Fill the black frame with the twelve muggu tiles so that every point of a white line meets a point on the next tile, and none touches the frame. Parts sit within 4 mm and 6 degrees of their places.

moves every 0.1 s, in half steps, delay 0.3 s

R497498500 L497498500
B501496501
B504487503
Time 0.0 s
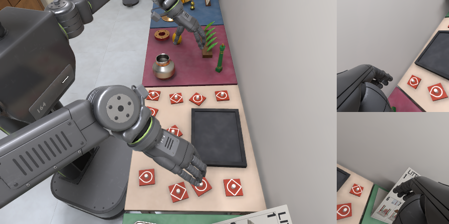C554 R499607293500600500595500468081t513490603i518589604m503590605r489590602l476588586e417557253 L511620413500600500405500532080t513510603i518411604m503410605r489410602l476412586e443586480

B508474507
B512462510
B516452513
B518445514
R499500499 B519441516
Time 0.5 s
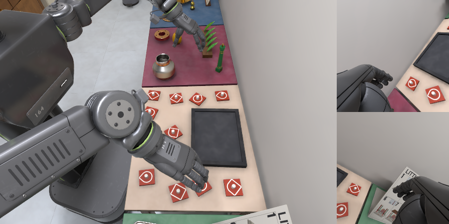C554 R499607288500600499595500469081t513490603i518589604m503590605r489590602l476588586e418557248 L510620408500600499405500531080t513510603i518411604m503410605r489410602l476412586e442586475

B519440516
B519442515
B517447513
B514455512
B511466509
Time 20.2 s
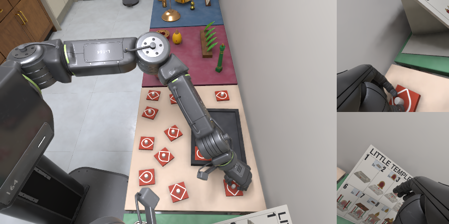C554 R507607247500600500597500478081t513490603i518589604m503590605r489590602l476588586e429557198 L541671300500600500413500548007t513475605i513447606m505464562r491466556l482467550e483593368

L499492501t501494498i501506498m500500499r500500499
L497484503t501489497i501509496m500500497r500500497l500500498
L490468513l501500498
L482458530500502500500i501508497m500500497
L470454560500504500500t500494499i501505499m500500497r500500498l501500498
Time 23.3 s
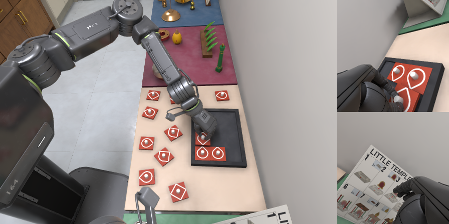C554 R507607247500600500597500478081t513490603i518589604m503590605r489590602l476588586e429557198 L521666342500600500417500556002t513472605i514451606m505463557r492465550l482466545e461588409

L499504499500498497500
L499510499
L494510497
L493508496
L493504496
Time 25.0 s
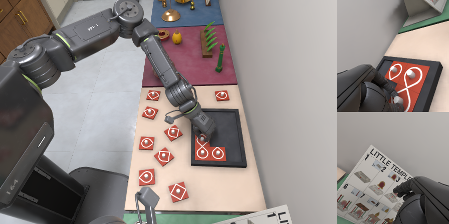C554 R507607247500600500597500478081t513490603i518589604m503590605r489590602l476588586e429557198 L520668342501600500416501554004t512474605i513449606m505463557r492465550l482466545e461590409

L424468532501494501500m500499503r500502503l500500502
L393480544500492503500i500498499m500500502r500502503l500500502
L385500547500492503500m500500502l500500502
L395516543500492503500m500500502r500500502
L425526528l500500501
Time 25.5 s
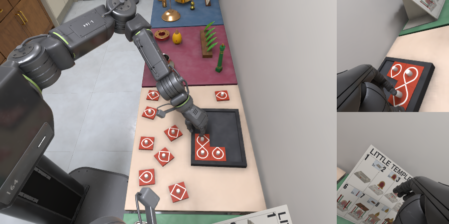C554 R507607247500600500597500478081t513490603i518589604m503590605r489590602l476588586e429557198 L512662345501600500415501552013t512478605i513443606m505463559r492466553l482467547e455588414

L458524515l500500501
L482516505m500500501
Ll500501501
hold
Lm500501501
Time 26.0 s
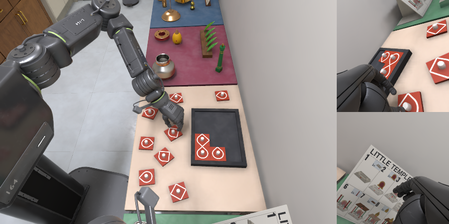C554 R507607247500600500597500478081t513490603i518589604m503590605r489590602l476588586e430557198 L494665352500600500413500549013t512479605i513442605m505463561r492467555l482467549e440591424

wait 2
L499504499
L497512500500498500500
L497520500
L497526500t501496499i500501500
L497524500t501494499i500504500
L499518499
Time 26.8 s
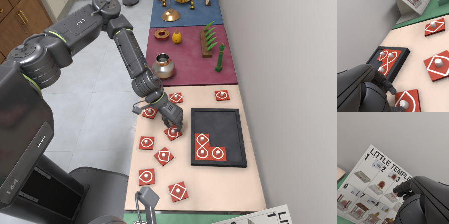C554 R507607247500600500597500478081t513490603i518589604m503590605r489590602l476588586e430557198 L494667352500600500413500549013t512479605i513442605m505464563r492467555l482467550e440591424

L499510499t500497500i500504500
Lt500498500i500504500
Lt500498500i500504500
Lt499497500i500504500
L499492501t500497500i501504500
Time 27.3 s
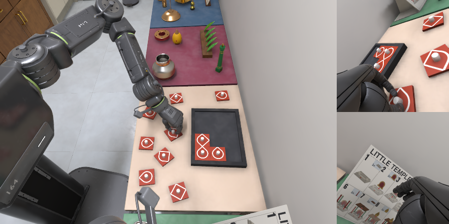C554 R507607247500600500597500478081t513490603i518589604m503590605r489590602l476588586e430557198 L494671352500600500412500548006t513473604i513446605m505464563r492467555l482467550e442593423

L500482500500502500500t500499500i500502500
L510468501500508500500t501495498i501506498m500500498r500499499l501499499
L524458501501518501500m500500497r500500498l501500498
L551456505501534501500t501493498i501507498r500500497l501500498
L575458506500548500500m500500497l500500498
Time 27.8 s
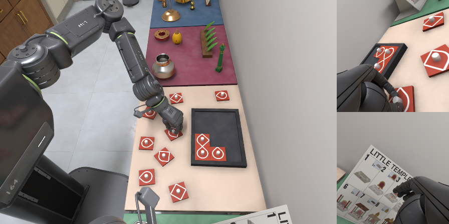C554 R507607247500600500597500478081t513490603i518589604m503590605r489590602l476588586e430557198 L494671352499600500412500548003t513472605i513449606m505464563r492467555l482467550e441592423

L596466507500560500500t501492498i501507498m500500497r500500498l500500498
L603474508499566499500t501492498i501508497r500500498l500500498
L592494506497560497500t501491498i502509497m500500497r500500498
L574512502497550497500r500500498l500499498
L545522499497532497500m500500497r500500498
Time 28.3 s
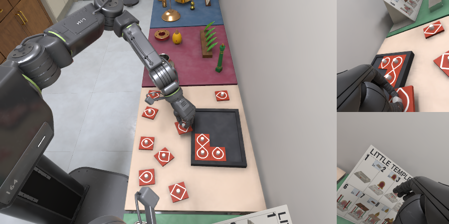C554 R507607247500600500597500478081t513490603i518589604m503590605r489590602l476588586e430557198 L506663354498600501429498570001t513471604i513451605m506464558r492467552l482467547e445589422

L523522500500518497500
L507514501
Lt501491497m500499499r499499499l500499499
hold
L499500499500500500500
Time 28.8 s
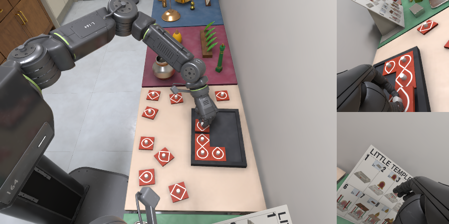C554 R507607247500600500597500478081t513490603i518589604m503590605r489590602l476588586e429557198 L521665355499600500456500590001t513471604i514451605m506464554r492467549l482466544e456591414

hold
Li500509497m500499499r500499499l500500499
hold
L496498499499494499500
L494498500497490497500
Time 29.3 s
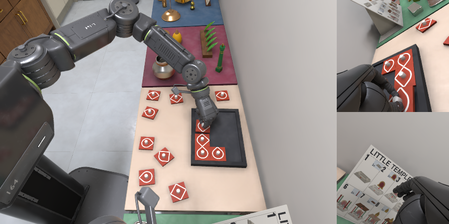C554 R507607247500600500597500478081t513490603i518589604m503590605r489590602l476588586e429557198 L522666355500600500457500590001t513471604i514451605m506463553r491466548l482465544e457591413

L494498500497488497500
L496500501499490499500
L499504499
L499508499
L496510496
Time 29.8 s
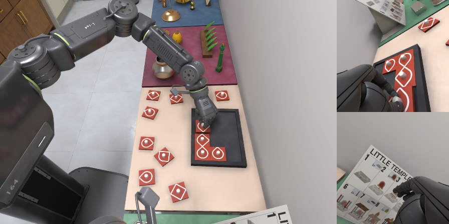C554 R507607247500600500597500478081t513490603i518589604m503590605r489590602l476588586e429557198 L521666355501600499453501588002t513471604i513451605m506462553r491465547l482465543e456591414

L491508494e507496496
L491504494
L494502497
hold
hold
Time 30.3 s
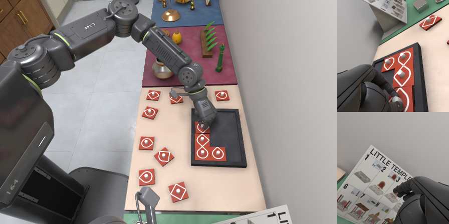C554 R507607247500600500597500478081t513490603i518589604m503590605r489590602l476588586e429557198 L521668355501600499450501587002t513471604i513451605m506462553r491465547l482465543e456591414

hold
L499498499t502494498i501507498r500499500
Lt501498499i501502499
L499496499t500501500i500499500r500501500
Lt500501500r500501500
L497488500t500501500i499498500
L496478499t500502500i499498500
L482468496500506500500t500505500i499494500m500500501r500500501l500500501
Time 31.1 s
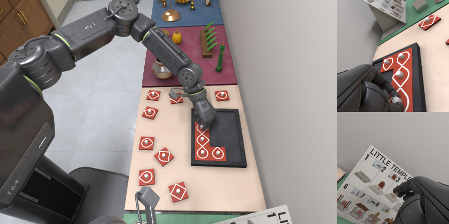C554 R507607247500600500597500478081t513490603i518589604m503590605r489590602l476588586e429557199 L521668354501600499450501587003t512472604i513450605m506462553r492465547l482465543e456591414

L462464491500514500500t500505500m500501505l501502502
L428468483501528499500t500504500i500496500m500501504r500501505l501502504
L394476475501540499500m500501506r500501504l500501503
L364484468501550501500m500500503l500500502
L348492464501556501500m499499503r500500502l500500501e455500529
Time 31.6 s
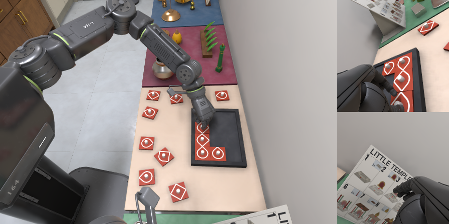C554 R507607247500600500597500478081t513490603i518589604m503590605r489590602l476588586e429557199 L519664354501600499452501588009t512475604i513445606m506462553r492465548l481465543e454589416

L342498464501558501500m499500502l500500501e462500522
L348502464500556503500m500500502r500500502l500500501
L368514470500550503500r500500502l500500501
L392522476500540503500m500500501l501500501
L429526484500526503500m500500501r500500502l501500501
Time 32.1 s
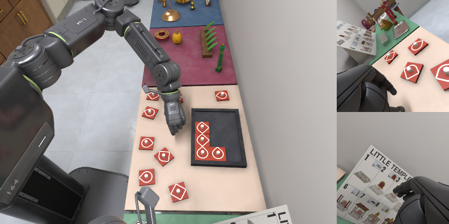C554 R507607247500600500597500478081t513490603i518589604m503590605r489590602l476588586e429557198 L493661348501600500483500599013t512478604i513442606m505463560r492466553l482467547e444589422

L459522491500514503500r500500501l500500501
L482514496l500500502
L491506497
hold
hold
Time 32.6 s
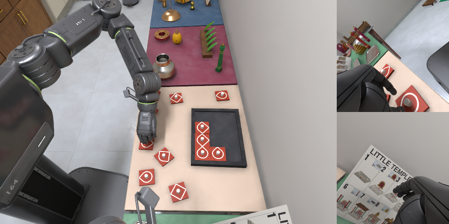C554 R507607247500600500597500478081t513490603i518589604m503590605r489590602l476588586e430557198 L469665343500600500514500599013t512478604i513442606m505463562r492466555l482467549e441591424

hold
L500506500
L500512500
L499522499
L499526499t501498500i500504500
L499524499t500495500i500506500
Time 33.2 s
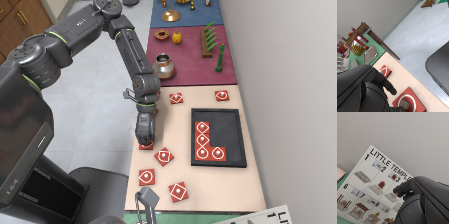C554 R507607247500600500597500478081t513490603i518589604m503590605r489590602l476588586e430557198 L468666342500600500515500599013t512478604i513442606m505463562r492466555l482467550e441591423

L499518499i500506500
L497510500t500496500i501506500
Lt500496500i501506500
Lt500496500i501506500
Lt500499500i500503499
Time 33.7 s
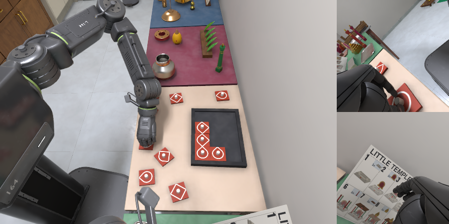C554 R507607247500600500597500478081t513490603i518589604m503590605r489590602l476588586e429557198 L468671342500600500515500599007t512475604i513447606m505463562r492466555l482467550e444592422

L500494500t501495498i501507497r500500499l500500499
L501484499t501491497i501510496m500500497r500500497l501500498
L510470496500494500500
L523458494500486500500t501490497l501500498
L548454488500470500500m500500497r500500498l501500498
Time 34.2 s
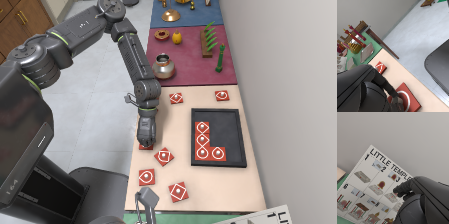C554 R507607247500600500597500478081t513490603i518589604m503590605r489590602l476588586e429557198 L468671342500600500515500599003t512473605i513452606m505463562r492466555l482467550e444592422

L573454485501456499500r500500498
L594464480501444499500m500500497r500500498l500500498e532484484
L604472479500438500500e543482475
L609484477499434499500m500500498r500500498l500500498
L610490476499432499500
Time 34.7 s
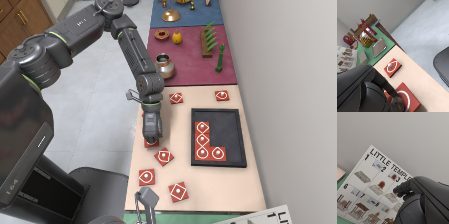C554 R507607247500600500597500478081t513490603i518589604m503590605r489590602l476588586e429557198 L476663341500600500500500600002t513472604i513452605m505463557r492467552l483467547e444591422

L610496476500432497500m500500498r500499498l500499498
L611498474500432497500
L611500477500432497500
L613498476500432497500
L611498477500432497500m500500499r499499499l500499499
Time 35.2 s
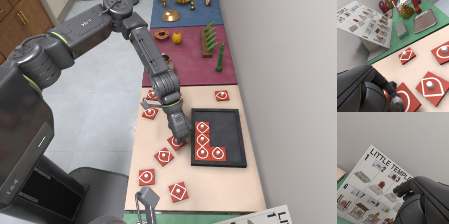C554 R507607247500600500597500478081t513490603i518589604m503590605r489590602l476588586e429557198 L500660336499600500452499588002t513472604i513452605m506463555r492466549l482467544e454588415

L610498476500432497500e561510425
Re503502500 L609500477500434497500e560508421
L606504477500436497500
L590514482501444499500r500499499
L570522485503456497500
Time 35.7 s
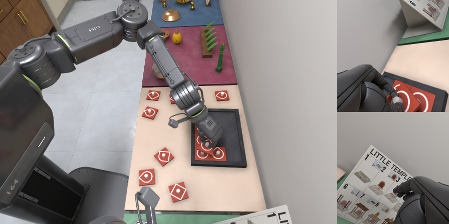C554 R507607247500600500597500478081t513490603i518589604m503590605r489590602l476588586e429556198 L525660331499600500415499553002t513472604i513452605m506463553r491465548l482465543e467590403

L545528491503470497500
L524526495
L507518498
L500508500500498500500
hold
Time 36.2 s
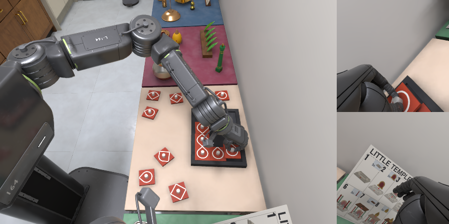C554 R507607247500600500597500478081t513490603i518589604m503590605r489590602l476588586e429557198 L544663327499600500401499517002t513472604i513452606m506463553r491464547l482465543e477593387

hold
L497498500500500497500
hold
hold
L499498501500500500500
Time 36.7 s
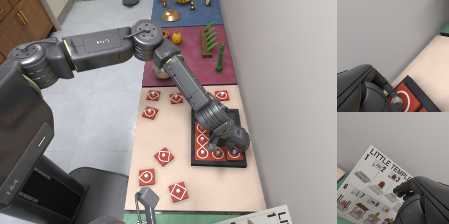C554 R507607247500600500597500478081t513490603i518589604m503590605r489590602l476588586e429557198 L545666327499600500401499514002t513472604i513452605m506463553r491464547l482465543e477595385

hold
hold
L499498499500506500500
L500500500500510500500
L499500501500510500500
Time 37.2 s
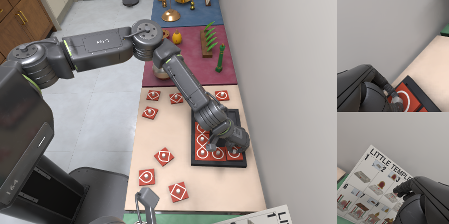C554 R507607247500600500597500478081t513490603i518589604m503590605r489590602l476588586e429557198 L545666327500600500401500514002t513472604i513452605m506463553r491464547l482465543e477595386

L499500501499508499500
L497500500
L497502500
L497506500
L499508499
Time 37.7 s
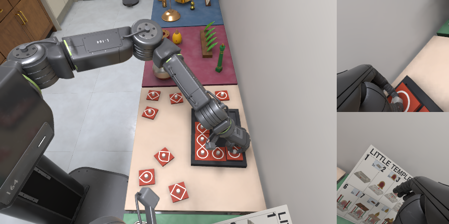C554 R507607247500600500597500478081t513490603i518589604m503590605r489590602l476588586e429557198 L546666327500600500402500519002t513472604i513452605m506463553r491464547l482465543e477595386

L499508496
L499506496
L499504496
L497502497
hold
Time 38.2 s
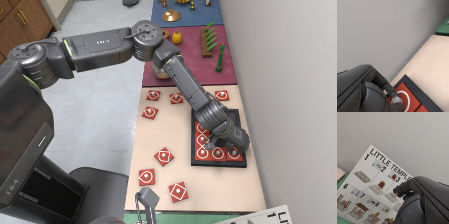C554 R507607247500600500597500478081t513490603i518589604m503590605r489590602l476588586e429557198 L546667327501600500402501520002t513472604i513452605m506463553r491464547l482465543e477596386

hold
hold
Lt500496499i501505499
Lt501500500i500501500
L499496499t500501500i500499500
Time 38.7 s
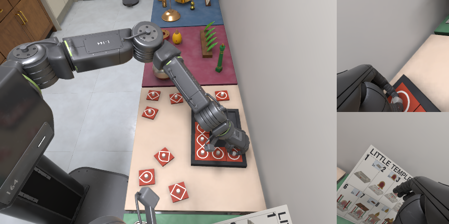C554 R507607247500600500597500478081t513490603i518589604m503590605r489590602l476588586e429557198 L546668326501600500402501520002t512472604i513452605m506463553r491464547l482465543e477596386

Lt500502500i500499500
L497488500t500502500i500498500
L496478499t500503500i499497500
L486468495500502500500t500505500i499493499m500500503r500500502l500500502e500480506
L473464485500506500500t500503500m500501503r500501503l500501503
L446468470501510501500m500502504r500502506l500502505
L421476455501514501500i500498500m500500505r500501503
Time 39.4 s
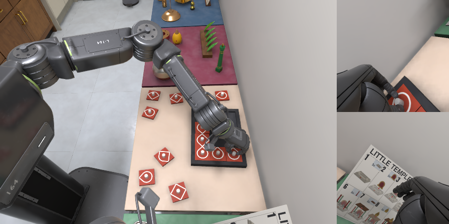C554 R507607247500600500597500478081t513490603i518589604m503590605r489590602l476588586e429557198 L545666326501600500402501520008t512476604i513448606m506463553r491464547l482465543e477596386

L400486442501518501500m500500504l500500503
L389492437500520500500m500500504r500500502l501500501e500496500
L382498433500520500500l501500501
L380500431500520503500l501500501
L381502430500520503500m499499501r500500502l500500501
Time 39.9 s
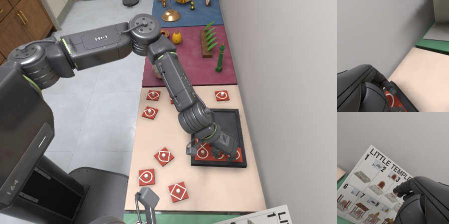C554 R507607247500600500597500478081t513490603i518589604m503590605r489590602l476588586e429557198 L531661317501600500404501529012t512478604i513443605m506464560r491466552l481467548e476592389

L387504432500520503500l500500501
L402512444500518503500e514512466
L422522457500514503500
L449524473500510500500
L471524483
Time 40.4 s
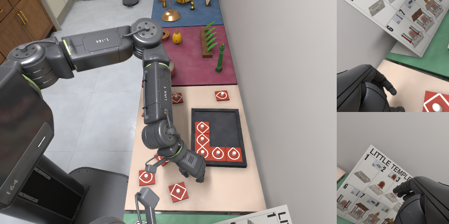C554 R507607247500600500597500478081t513490603i518589604m503590605r489590602l476588586e430557198 L506661302500600500410500543013t512478604i513443605m505464562r492466555l482467550e477594386

hold
L496506499
hold
hold
hold
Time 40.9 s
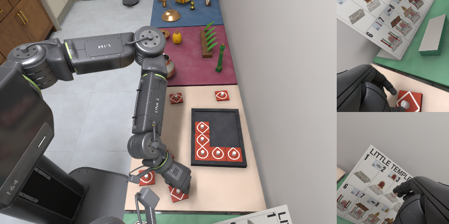C554 R507607247500600500597500478081t513490603i518589604m503590605r489590602l476588586e429557198 L497666297500600501413500548013t512478604i513443605m505463562r492466555l482467550e479597381

hold
L499500501
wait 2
L499506501
L499512501
L497522500
L497526500t501497500i500502500
L499524501t501495500i500504500
L499518501i500504500
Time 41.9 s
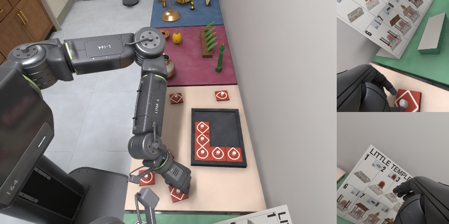C554 R507607247500600500597500478081t513490603i518589604m503590605r489590602l476588586e429557198 L497667297500600500413500548013t512478604i513443605m505463562r492466555l482467550e479598381

L499510501t500496500i500505500
Lt500496500i500505500
Lt500496500i501505500
Lt500498500i501505500
L499492501t500501500
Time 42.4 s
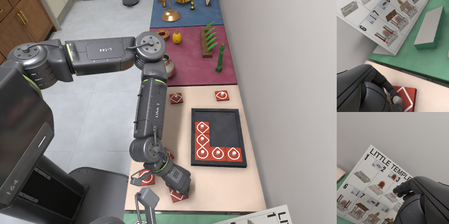C554 R507607247500600500597500478081t513490603i518589604m503590605r489590602l476588586e429557198 L497672297500600500413500549005t513473604i513447605m505463562r492466555l482467550e478601380

L500484503t500495498i500505498
L507470510500502500500t501490497i501508497m501500497r500500498l500500498
L519458524500506500500t501489497l501500498e495464528
L538454547499510501500i501508497r500500498e485452550
L558456570499516501500m500500497r500500498l501500498
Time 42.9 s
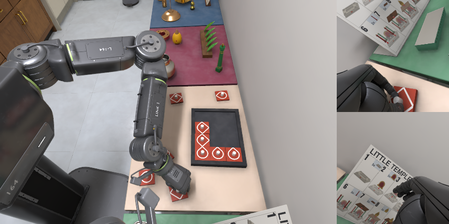C554 R507607247500600500597500478081t513490603i518589604m503590605r489590602l476588586e429557198 L497670298500600500413500548002t513472604i513451605m505463562r492466555l482467550e478601380

L574462588500520500500r500500498
L582472599500522500500m500500497r500500498l500500498
L586484603500522500500
Re501500501 L586492603500522500500m500500498r500500498l500500498e471470544
Re503500503 L586498603500524500500e481474529
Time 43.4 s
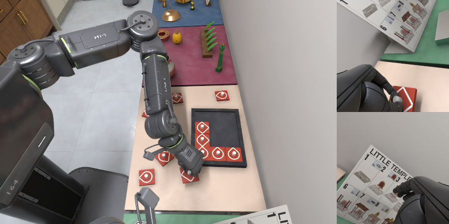C554 R507607247500600500597500478081t513490603i518589604m503590605r489590602l476588586e429557198 L506662309499600500417499556001t513471604i513451605m506463558r492466552l483467547e474591392

L584502601500522497500m500500498r500500498l500499498e486484517
L572512587500518497500
L555522567500514497500
L535526542501510499500m500499498r500499499l500499499
L517524522
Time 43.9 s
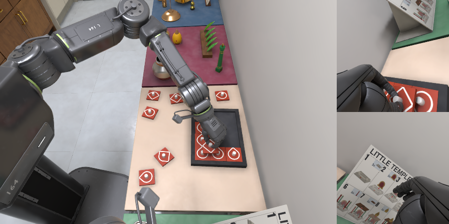C554 R507607247500600500597500478081t513490603i518589604m503590605r489590602l476588586e429557198 L527661334499600500429499571001t513471604i513451605m506463555r492466549l482466544e468585402

L506514508501504499500
hold
Lr500499499
L499500499500500500500
hold
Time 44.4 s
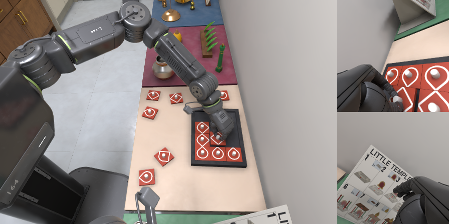C554 R507607247500600500597500478081t513490603i518589604m503590605r489590602l476588586e429557198 L534666341500600500434500575002t513471604i513451605m506462552r492465548l482465543e468589402

hold
L496498499499498499500
L496500499497498497500
L496504499
L496510499
L496510496
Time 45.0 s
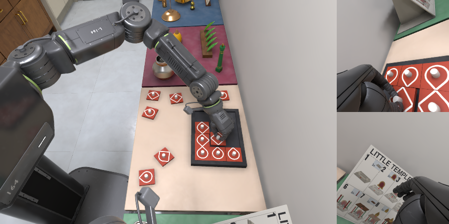C554 R507607247500600500597500478081t513490603i518589604m503590605r489590602l476588586e429557198 L534666341500600500434500575002t513471604i513451605m506462552r492465547l482465543e468590402

L493508493
hold
L494502497
hold
hold
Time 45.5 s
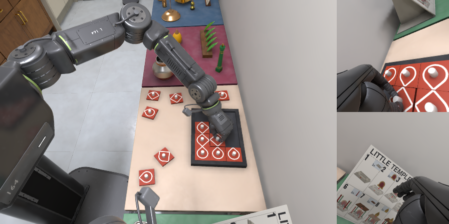C554 R507607247500600500597500478081t513490603i518589604m503590605r489590602l476588586e429557198 L533668341501600499433501574002t513471604i513451605m506462552r492465547l482465543e468590402

hold
hold
L497500497
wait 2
L497498497t501493498i501506498
Lt500498499i500502499
L497496497t500501500i500499500
Lt500501500i500499500
L497488500t501501500i500498500
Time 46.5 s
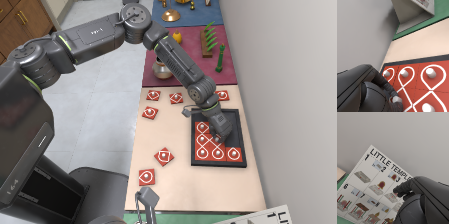C554 R507607247500600500597500478081t513490603i518589604m503590605r489590602l476588586e429557198 L533668340501600499433501574002t512472604i513451605m506462552r492465547l482465543e468590402

L496478499t501502500i500497500
L486468495501504499500t501505500i500494500m500500501r500500501l500500501
L470464485501508499500t500505500m500500502r500502503l500501503
L442468471500518500500m500502506r500501505e488480516
L416474460500526500500m500501507r500501503l501501504e485482516
L393484449500534500500i499499500m499501506r500500502l500500503e487488513
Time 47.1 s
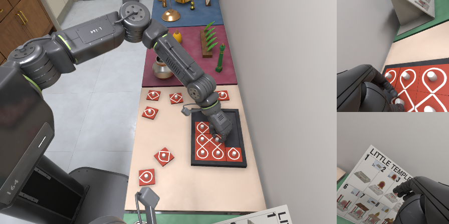C554 R507607247500600500597500478081t513490603i518589604m503590605r489590602l476588586e429557198 L532665340501600499434501575008t513475604i513447605m506462553r492465547l482465543e467589403

L382492444501538501500m499500504r500500502e490494510
L375498440501540501500e494498506
L373498438500542503500m500500502r500500502l500500501
L373498438500542503500r500500503l501501502
L373500438500542503500
